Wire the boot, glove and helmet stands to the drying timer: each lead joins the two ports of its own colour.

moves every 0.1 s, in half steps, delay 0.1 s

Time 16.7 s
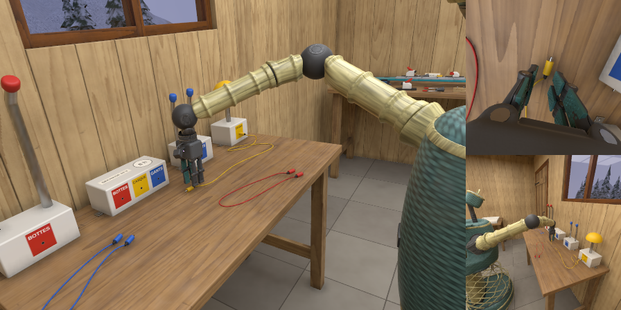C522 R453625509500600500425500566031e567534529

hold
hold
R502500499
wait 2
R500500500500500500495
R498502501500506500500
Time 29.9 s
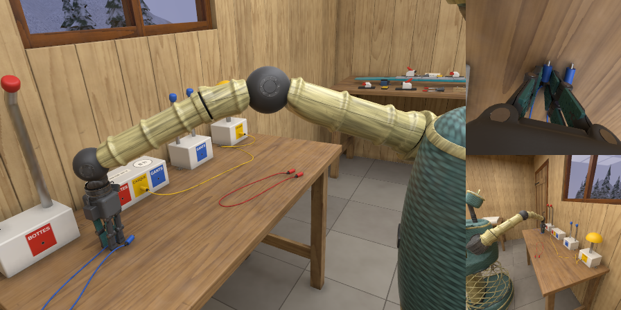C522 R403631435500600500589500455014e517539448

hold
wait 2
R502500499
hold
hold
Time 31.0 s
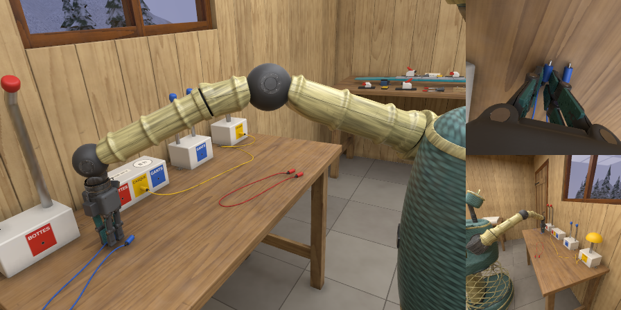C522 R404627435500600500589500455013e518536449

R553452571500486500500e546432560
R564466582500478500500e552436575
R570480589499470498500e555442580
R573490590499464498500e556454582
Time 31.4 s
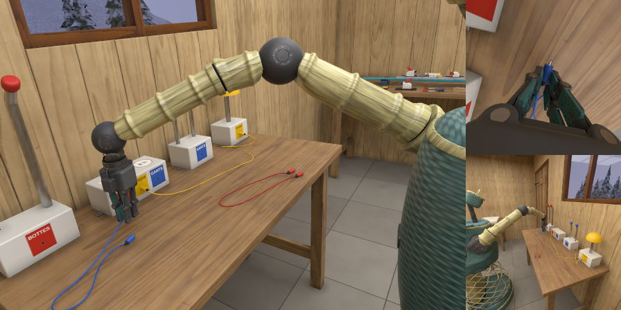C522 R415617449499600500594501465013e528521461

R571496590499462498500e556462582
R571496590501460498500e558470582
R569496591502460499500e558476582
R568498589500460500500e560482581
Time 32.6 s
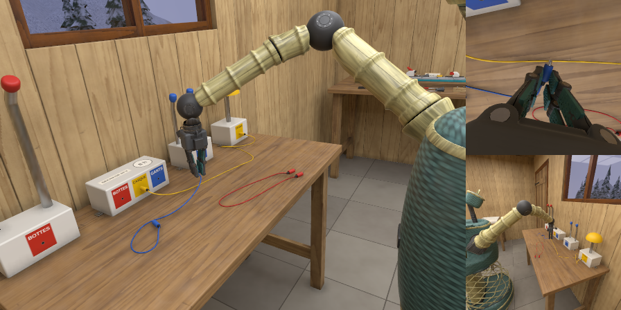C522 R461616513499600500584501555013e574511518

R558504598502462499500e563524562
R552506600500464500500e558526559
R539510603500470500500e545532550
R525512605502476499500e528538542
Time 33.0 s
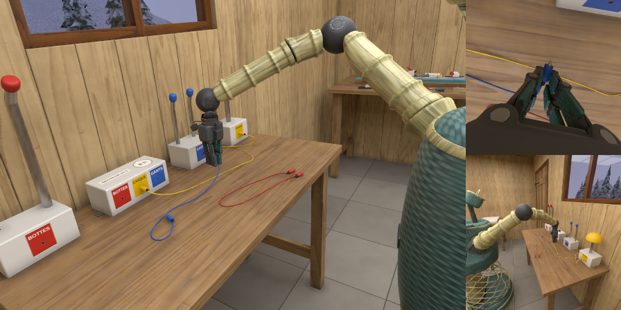C522 R472617532499600500567501574013e585515528

R500514591502486499500e501538527
R481514574502494499500e479536514
R472512547502498499500
R475508523
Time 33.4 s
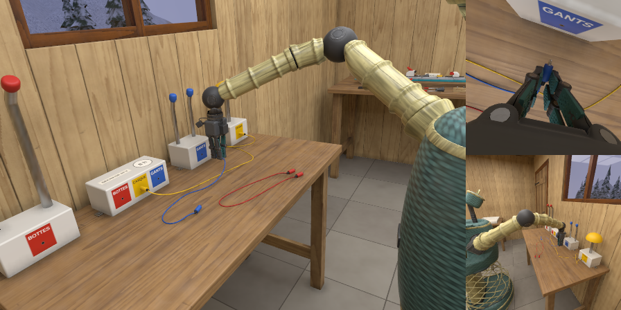C522 R474620553499600500558501582013e587524535

R486502508
hold
hold
hold
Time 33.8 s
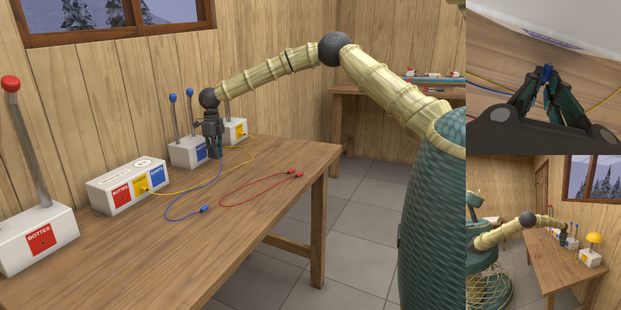C522 R471621557499600500558500582013e583526534

hold
hold
R498498499
R497498497
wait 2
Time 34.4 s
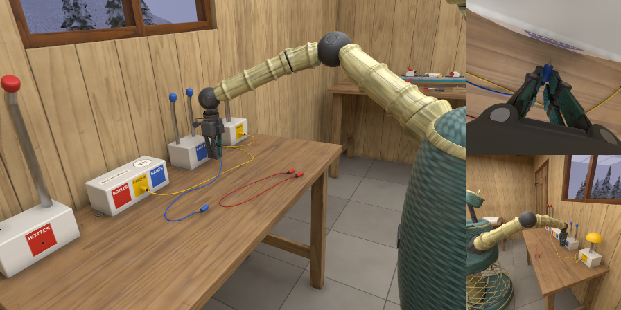C522 R470621556499600501558500582013e583526534

hold
R490498503
R482496503
R480496503
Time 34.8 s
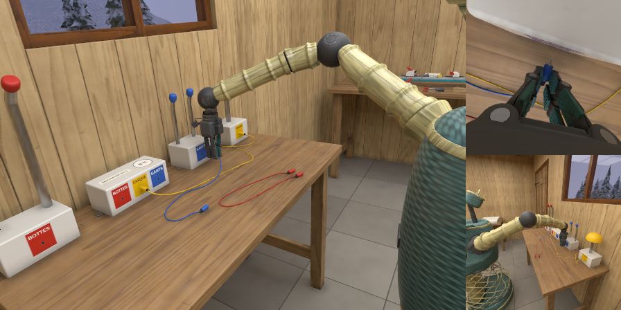C522 R469621557499600500558500582013e582527534

R483498505
R487500506
R488502508
R486502508
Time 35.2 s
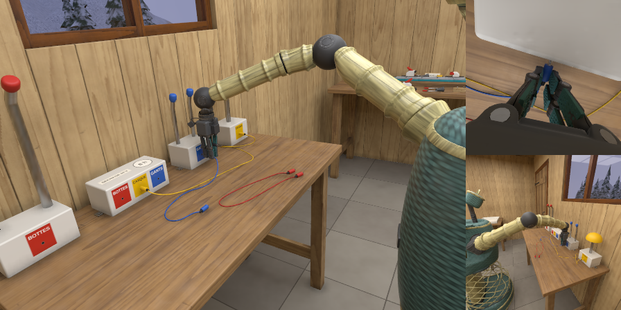C522 R465621558499600500558500582013e578528533

R484502509
R480500512
R478498517
hold
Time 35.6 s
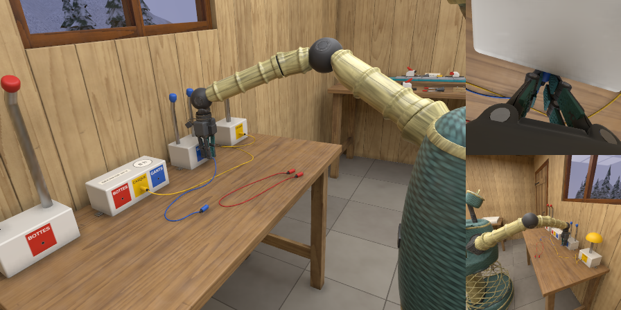C522 R463621559500600500557500582013e575530532

hold
R497498503
R504498499
hold
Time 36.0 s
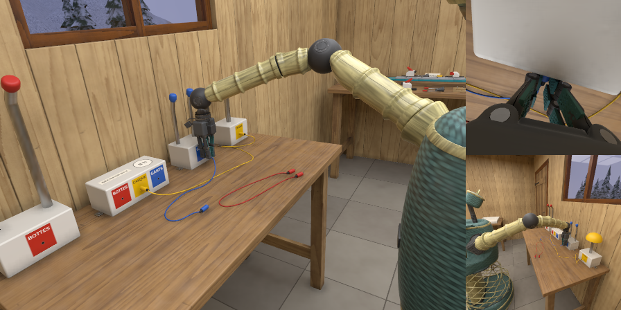C522 R462621560500600500557500582013e574531532

R503496497
hold
hold
R501498498
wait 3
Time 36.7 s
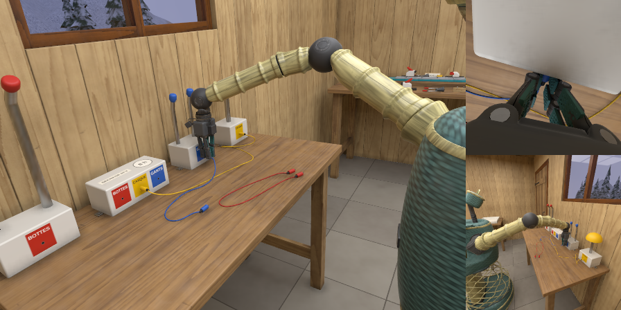C522 R462622560499600500558500582013e575530532

R499498498
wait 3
R502498499500500500517
hold
hold
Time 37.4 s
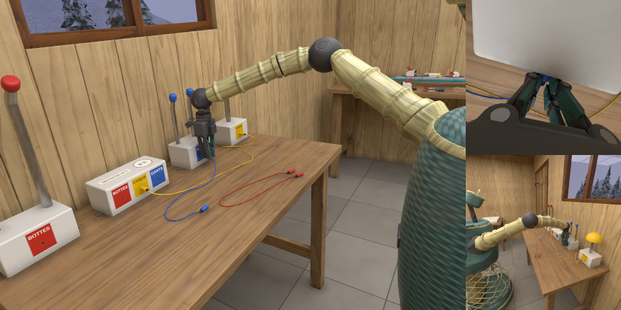C522 R462622560499600500558500582020e575530532

hold
R501496496
R505480488
R509466473
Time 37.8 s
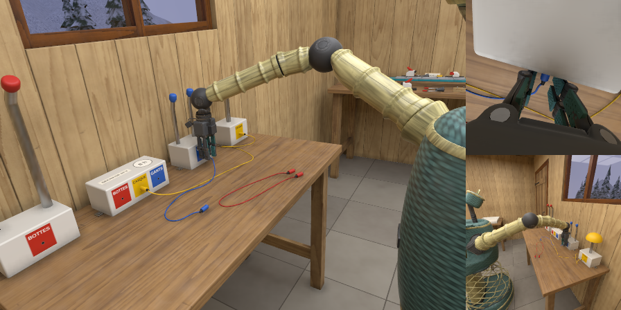C522 R463621559499600500558500582031e575530532

R511462441500502500500
R507466413500508500500e515454479
R502478396500526500500e504452468
R501490390499546498500e492450457
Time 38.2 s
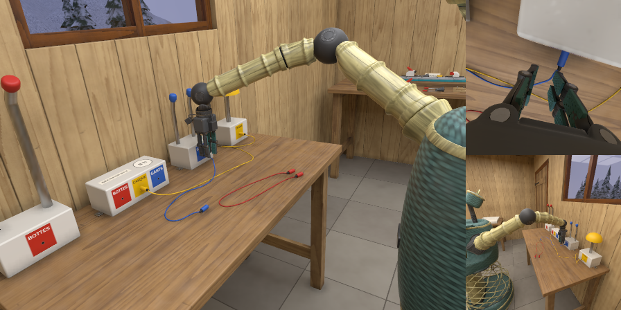C522 R464614548499600501560500580031e579521529

R499496390499558498500e484448448
R498498395498564501500e480448443
R498500397498566501500e478450436
R499500399498566499500e475454432
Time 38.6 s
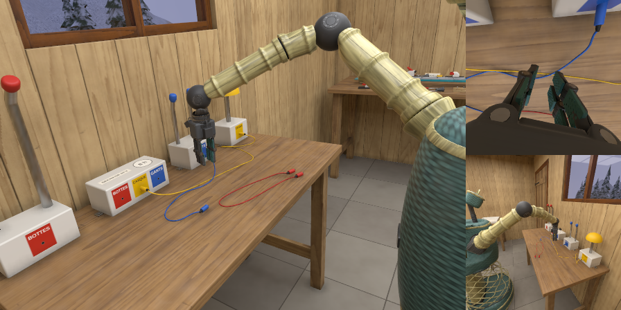C522 R464613524499600501587500549031e576510518

R498498397498566499500e475452426
R498500397498568501500e474454420
R498500397500566500500e473458416
R498504397498566501500
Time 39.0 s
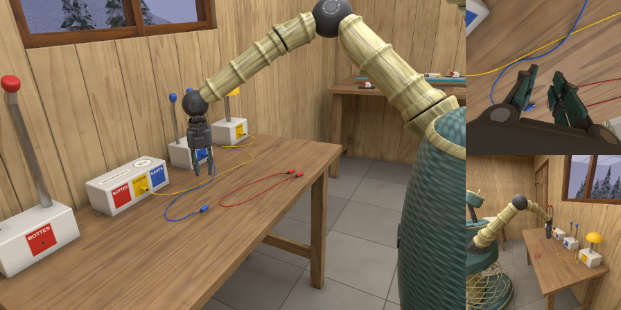C522 R463613501499600501600501500031e570499501

R497514399498566501500
R498522403498560501500e467476412
R498536411498544499500e466490429
R499542430500526500500e467502447
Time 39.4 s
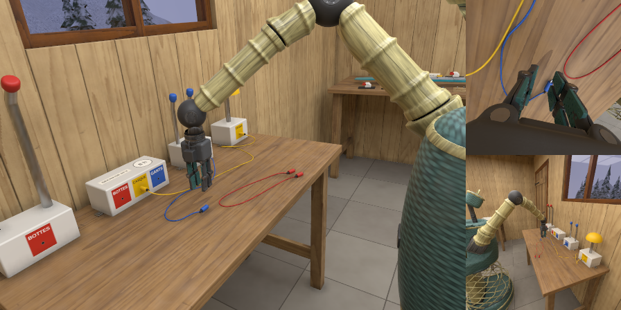C522 R463616478499600501588501453031e563492480

R499540452500512500500e474508468
R499528473
R501514489
hold
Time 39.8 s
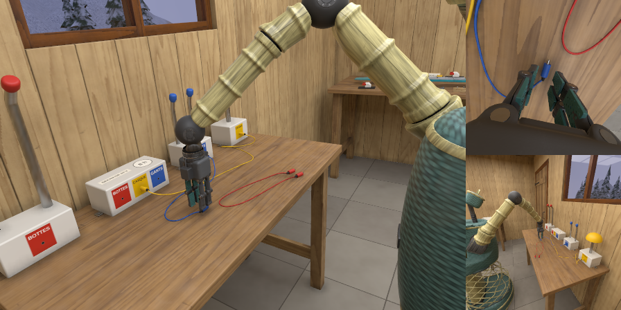C522 R462624467500600501582500443031e557492472

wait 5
R500500500
hold
hold
R500500500500500500496
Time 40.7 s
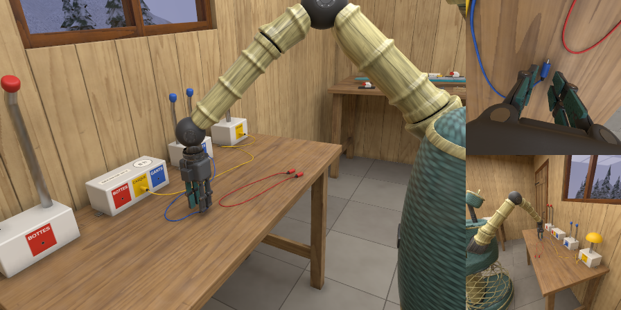C522 R462625467500600500582500443031e557493472

R498502501500506500500
R497504503500518500500
R494508502500526500500
R494508502500526500500
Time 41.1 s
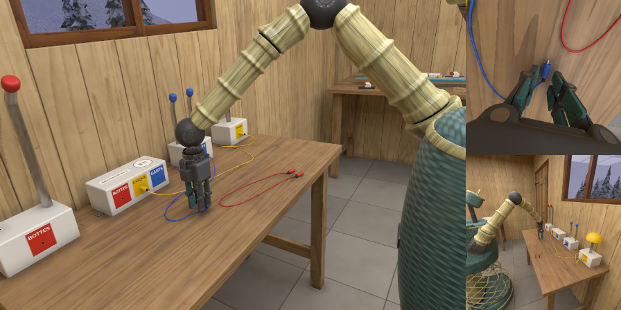C522 R462626467500600500577500436027e556493470

R496508501500520500500
R498508501
R500510500
R502512499
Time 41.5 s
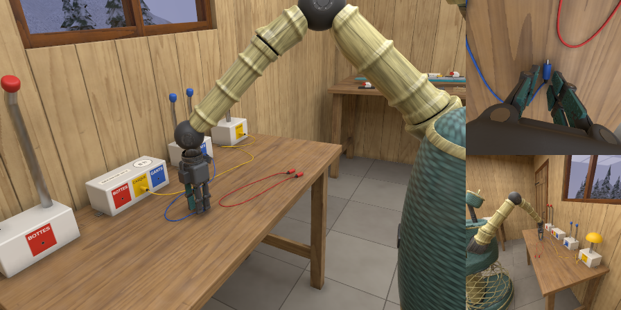C522 R461628467500600500569500427027e554493467

R501512498
R499510498
R500510500e496506509
R500510500
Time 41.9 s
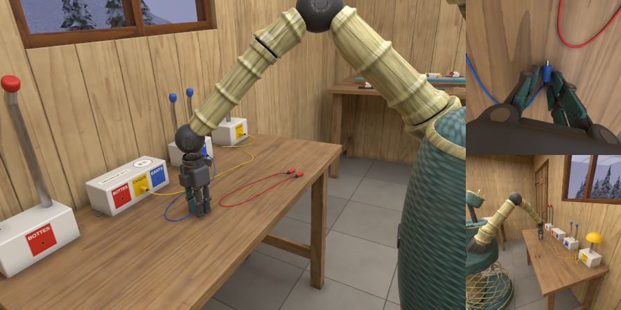C522 R461631467500600500569500427027e553495468

R500510500
R500500500
hold
hold
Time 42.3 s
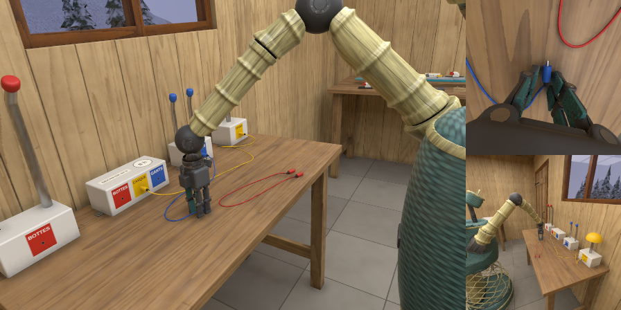C522 R461631467500600500569500427027e553495468

hold
hold
hold
R500500500500500500474
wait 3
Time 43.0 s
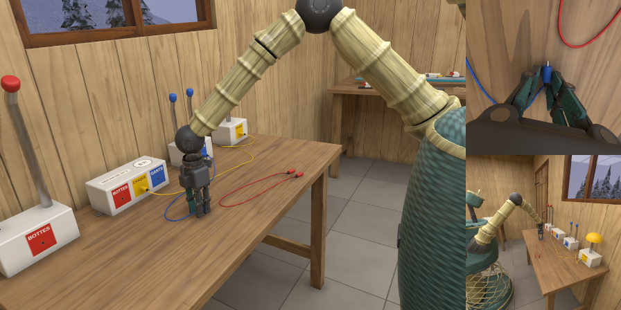C522 R461631467500600500569500427015e553495468

hold
hold
hold
R499498498
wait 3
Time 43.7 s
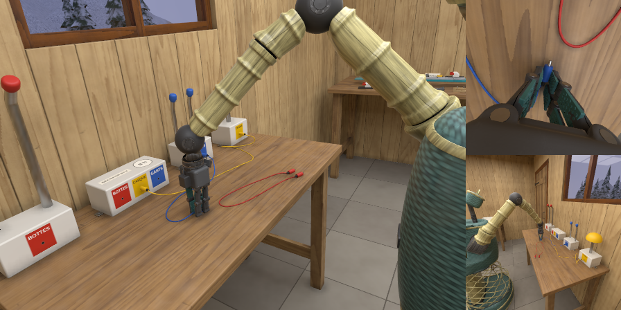C522 R461631467500600500569500427013e553495468

R499480502
R496462507500498500500
R489450520500484500500
R482454532500466500500
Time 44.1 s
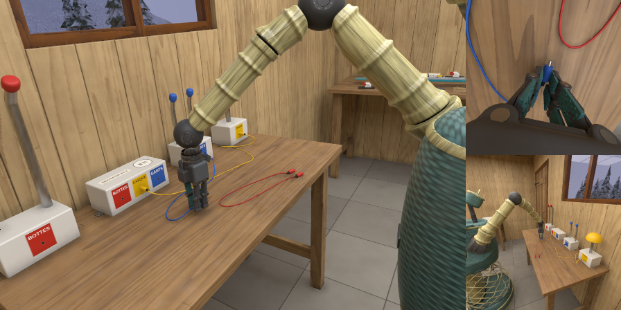C522 R461625468500600500571500429013e554493468

R476468540500446500500e512518565
R474480542500430500500e507530577
R473490545500426500500e502538574
R472498543500424500500e498542569
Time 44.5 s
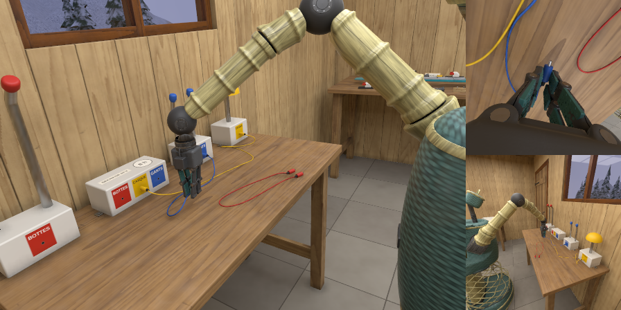C522 R455618478500600500594500466013e557496480

R472502543500422500500e495546566
R471504545501424502500e496546561
R471506545502424501500e495550557
R470506543502424501500
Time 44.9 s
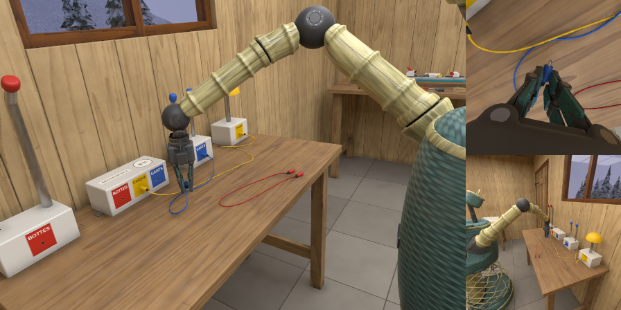C522 R449619488500600500597500524013e557506495

R468506542501422502500
R466504543501426502500
R461506546501440502500e482552532
R456506543500456500500e479552522
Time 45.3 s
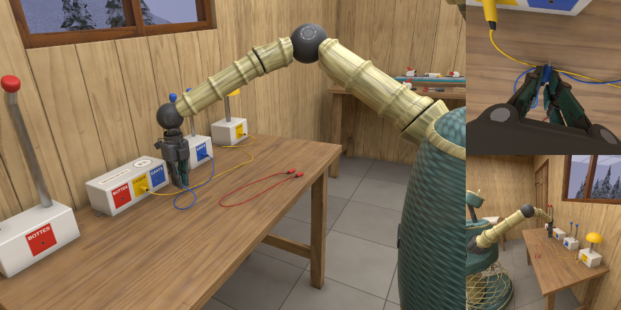C522 R442620498499600500569501572013e555518505

R462506535502476499500e477540508
R471504524502492501500
R484500511
hold
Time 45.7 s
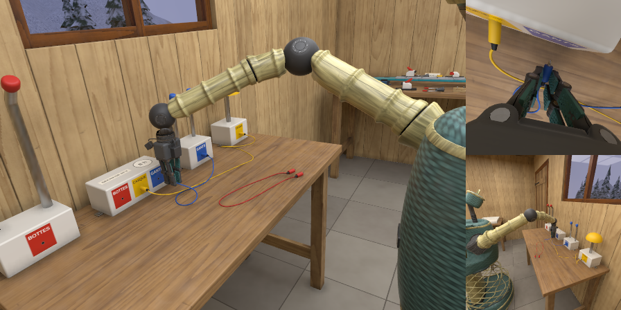C522 R434621505499600500557500582013e549527508

hold
hold
hold
R490496501
R480496503
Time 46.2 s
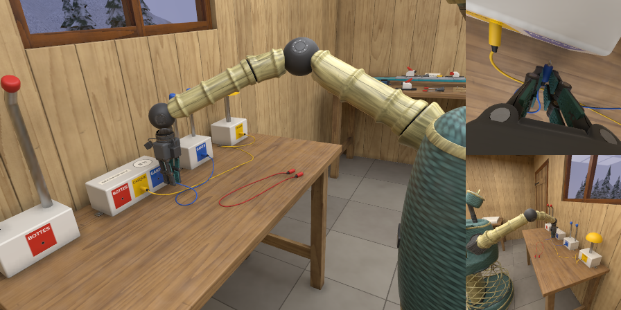C522 R434621505499600501557500582013e549527508

R478498504
R480500503
R485500506
R489502507
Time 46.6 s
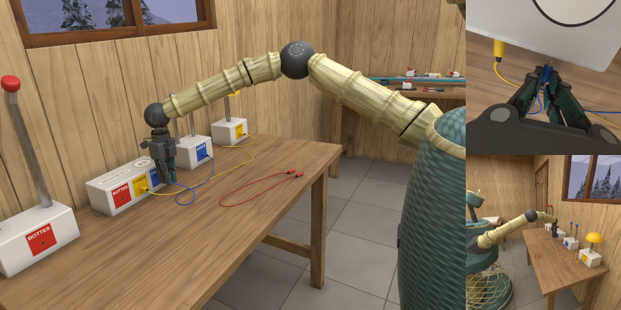C522 R430621506499600500557500582013e546530506

R488502508
R484500509
R480500512
R477498515
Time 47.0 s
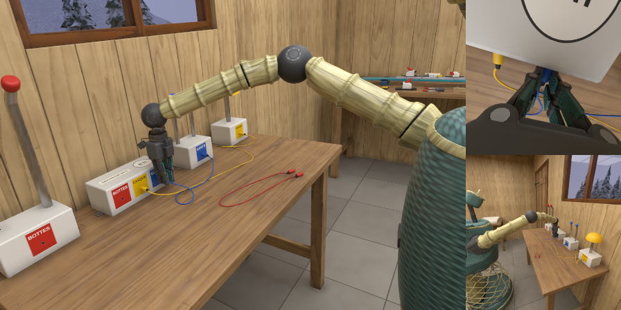C522 R428621507500600500557500582013e544532505

R483498513
hold
hold
R497498503
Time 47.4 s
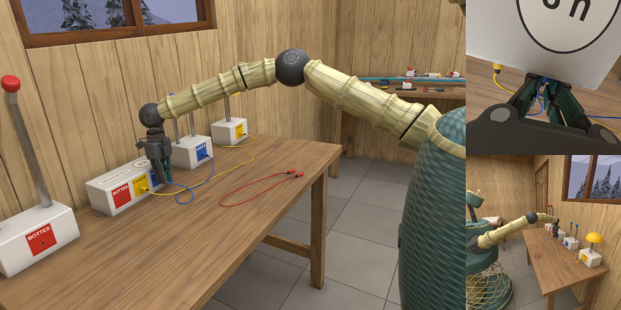C522 R426621509501600499557500582013e542534504

R502498499
R503498497
hold
hold
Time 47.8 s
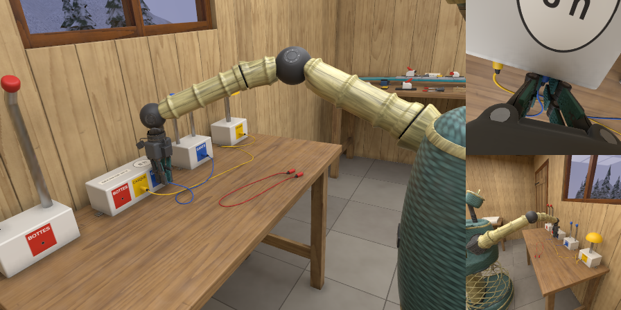C522 R426621508499600500557500582013e543533505

R499498498
hold
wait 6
R500500500500500500517
hold
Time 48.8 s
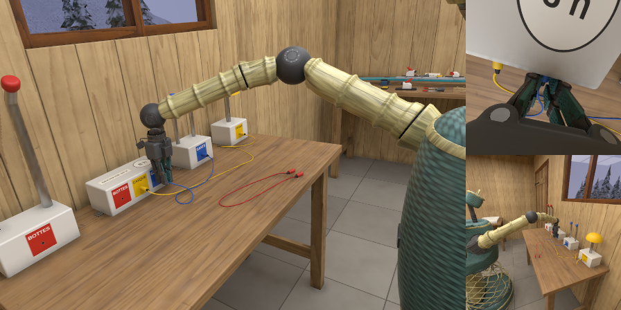C522 R426621508499600500558500582013e543533504

hold
hold
R504494499
R513480496
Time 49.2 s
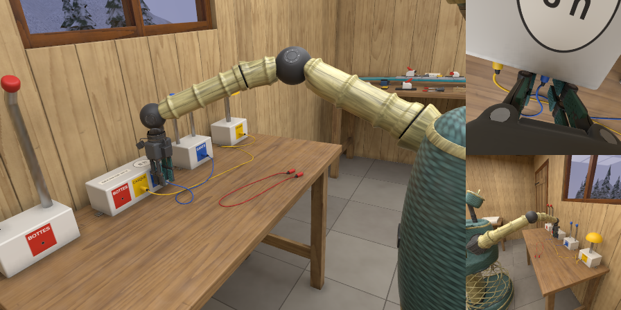C522 R426622508499600500558500582031e543533504

R530466496
R559462502
R586466510500502500500
R608476516500508500500e594438547
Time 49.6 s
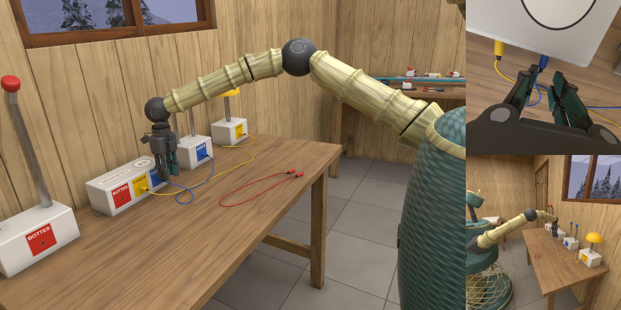C522 R433616508499600501557500582031e550525507

R619486519498514499500e601444549
R622494522498522499500e600448541
R620498523499530498500e598450533
R620498521499540498500e596452523
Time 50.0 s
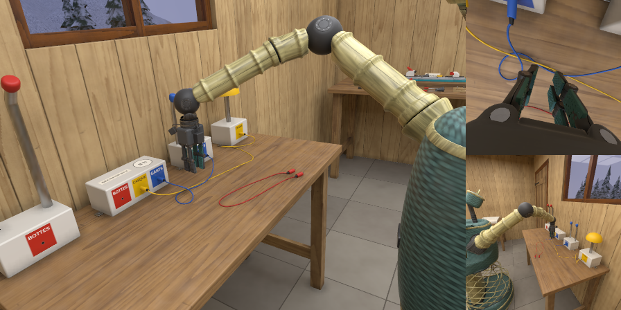C522 R458612512498600500566501576031e572512516

R620498521499546498500e593452514
R618498521499548496500e591454508
R618496521499550496500e592456504
R616498522499550498500
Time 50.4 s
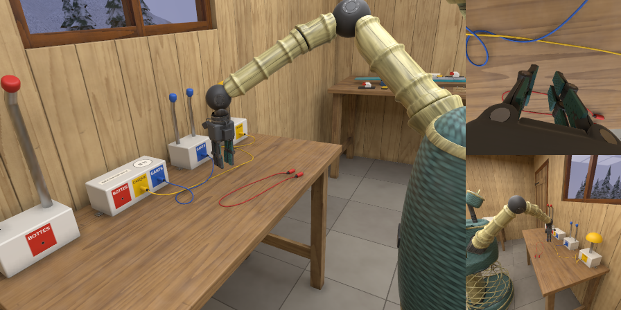C522 R484612516498600501586501551031e593501520

R618498521499550498500
R618498521498550499500e593464491
R616496522499550498500e592468489
R616498522499550498500e590468481
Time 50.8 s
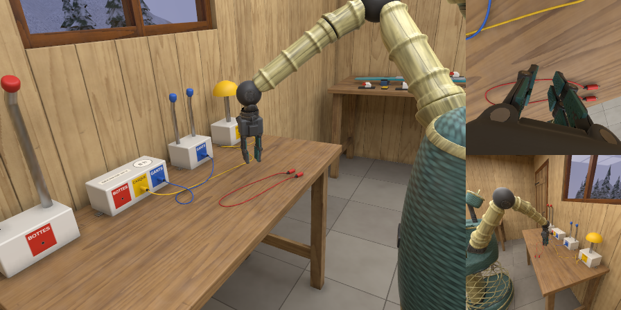C522 R510612521498600501599502515031e614492519

R616498522499552498500e588468474
R618496521499552496500e587468470
R609496520499546496500e578472468
R570498514499530498500e549482476
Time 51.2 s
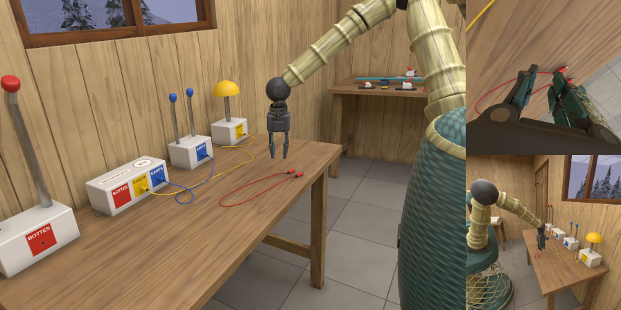C522 R536611525499600500597501478031e635485514

R533500507501516498500e521490486
R518500503501510498500
R518498503499508498500
R519498503499508498500e503488487
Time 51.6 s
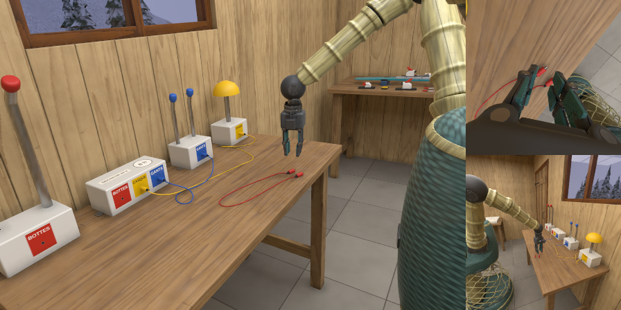C522 R546612527499600500593501462031e643483510

R518502499499506498500e469462446
R517502502499506498500e434436402
R516496504502508499500e435442400
R518494505502510501500e463466435
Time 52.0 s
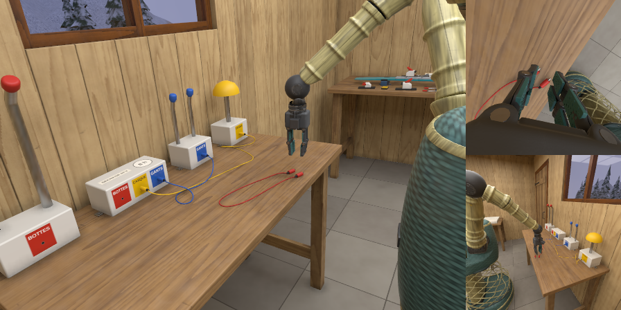C522 R550612528500600499591500458031e637475499

R521498507502510499500e488482466
R520500505500508500500e488486470
R515498502500506500500e480486464
R528498503502512499500e469480446
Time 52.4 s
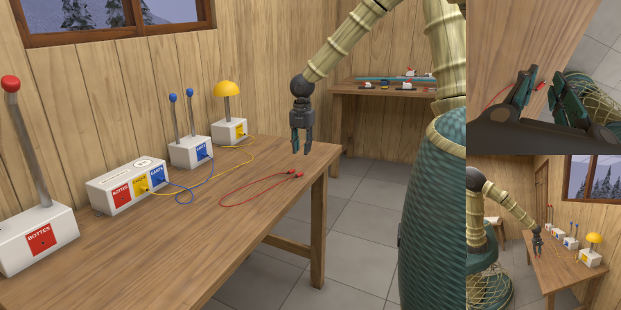C522 R555611529500600500587500451031e631470488

R559500511500524500500e454470417
R581498515500534500500e452472408
R596494517502542499500e458478416
R609496520499546498500e464484431
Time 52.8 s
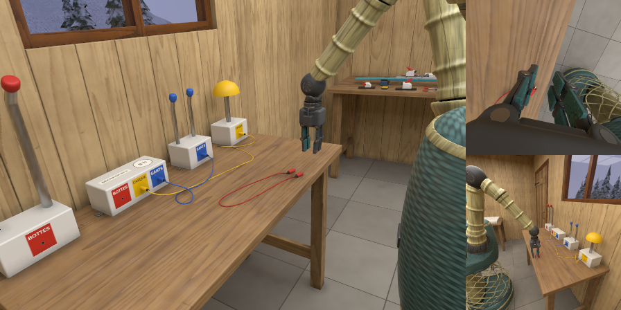C522 R566611531499600500578501437031e623464473

R615498520499548498500e464492446
R615500520499550498500e449498450
R617498519501550498500e426506458
R615498520501550498500e413512472
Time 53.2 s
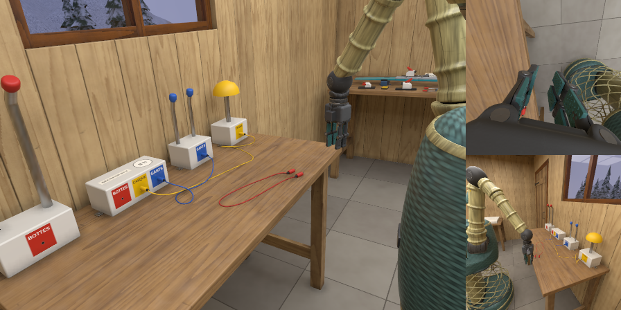C522 R591611535499600500550500414031e615462460

R617500518499550498500e404522489
R618500513499548498500e398532505
R619498509499544498500e419530522
R619498502499542496500e456522535
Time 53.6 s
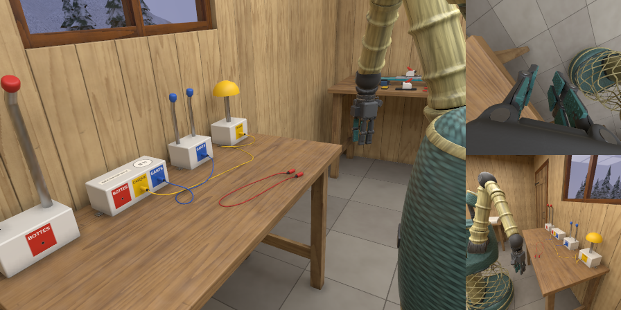C522 R620610539498600500511500401031e594467459

R623502495499534496500e479518543
R623504489499526498500e507510548
R611508488499518498500e511512555
R597514492499510496500e514512558
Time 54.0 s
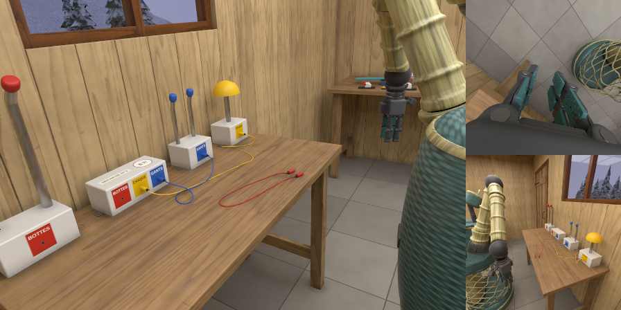C522 R643610538498600500489500401031e595469466

R572518497e522508550
R548516499
R525510499499500498500
R508504500
